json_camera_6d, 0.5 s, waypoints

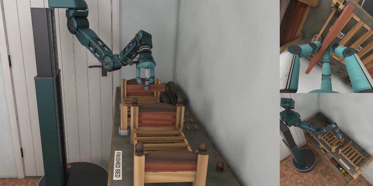R 29 -30 1241, 1 98 18, -13 -17 98, 7, tips 0 -22 153, 6 4 152, -6 3 152. Base. Camera 580, 2 -95 -30
{"arm": {"position": [0.029, -0.030, 1.241], "rotation": [-0.992, 0.029, -0.123, -0.126, -0.173, 0.977], "gripper": 0.007, "thumb": [0.000, -0.022, 0.153], "index": [0.006, 0.004, 0.152], "middle": [-0.006, 0.003, 0.152]}, "base": [0.000, 0.000, 0.000]}

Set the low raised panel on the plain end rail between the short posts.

{"arm": {"position": [0.022, 0.013, 1.225], "rotation": [-0.998, 0.006, -0.063, -0.063, -0.172, 0.983], "gripper": 0.000, "thumb": [0.000, -0.007, 0.146], "index": [-0.008, -0.005, 0.142], "middle": [0.010, -0.006, 0.141]}, "base": [0.000, 0.000, 0.000]}
